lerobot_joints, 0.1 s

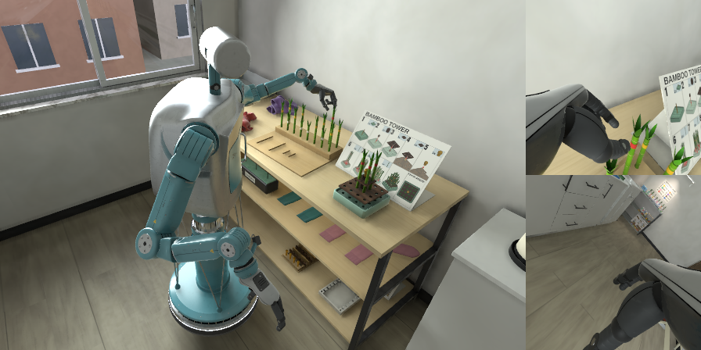R joints -18 27 38 129 25 -83 23, 324 -502 58, 0 -1 -100, 82 -58 0, 96, tips 15 -12 123, 21 106 124, 4 106 125. L joints 9 64 26 83 88 -62 25, 506 548 229, 36 -61 -70, -86 -50 0, 12, tips 15 -28 124, 15 -67 125, 6 -43 74. Torso joints 296. Base. Camera 372 -1024 879, -10 81 -57, 99 14 2
{"right_j1.pos": -17.5, "right_j2.pos": 27.0, "right_j3.pos": 38.1, "right_j4.pos": 129.1, "right_j5.pos": 24.9, "right_j6.pos": -82.7, "right_j7.pos": 23.4, "right_grip.pos": 100, "right_thumb_x.pos": 15.0, "right_thumb_y.pos": -12.1, "right_thumb_z.pos": 123.1, "right_index_x.pos": 21.2, "right_index_y.pos": 105.7, "right_index_z.pos": 124.2, "right_middle_x.pos": 4.0, "right_middle_y.pos": 106.3, "right_middle_z.pos": 125.3, "left_j1.pos": 8.9, "left_j2.pos": 63.6, "left_j3.pos": 25.7, "left_j4.pos": 83.1, "left_j5.pos": 87.8, "left_j6.pos": -62.4, "left_j7.pos": 25.5, "left_grip.pos": 13, "left_thumb_x.pos": 15.5, "left_thumb_y.pos": -27.8, "left_thumb_z.pos": 124.2, "left_index_x.pos": 15.0, "left_index_y.pos": -66.7, "left_index_z.pos": 125.5, "left_middle_x.pos": 6.2, "left_middle_y.pos": -43.3, "left_middle_z.pos": 74.0, "t1.pos": 295.8, "forward.pos": 0.0, "left.pos": 0.0, "turn_left.pos": 0.0}

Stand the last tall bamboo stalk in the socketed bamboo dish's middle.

{"right_j1.pos": -17.5, "right_j2.pos": 26.9, "right_j3.pos": 38.1, "right_j4.pos": 129.0, "right_j5.pos": 24.8, "right_j6.pos": -82.6, "right_j7.pos": 23.3, "right_grip.pos": 100, "right_thumb_x.pos": 15.0, "right_thumb_y.pos": -12.0, "right_thumb_z.pos": 123.1, "right_index_x.pos": 21.2, "right_index_y.pos": 105.6, "right_index_z.pos": 124.3, "right_middle_x.pos": 4.0, "right_middle_y.pos": 106.3, "right_middle_z.pos": 125.3, "left_j1.pos": 8.7, "left_j2.pos": 63.1, "left_j3.pos": 25.0, "left_j4.pos": 84.0, "left_j5.pos": 87.1, "left_j6.pos": -61.5, "left_j7.pos": 26.2, "left_grip.pos": 12, "left_thumb_x.pos": 15.6, "left_thumb_y.pos": -27.7, "left_thumb_z.pos": 124.2, "left_index_x.pos": 14.8, "left_index_y.pos": -66.5, "left_index_z.pos": 125.4, "left_middle_x.pos": 6.1, "left_middle_y.pos": -43.5, "left_middle_z.pos": 74.2, "t1.pos": 296.1, "forward.pos": 0.0, "left.pos": 0.0, "turn_left.pos": 0.0}
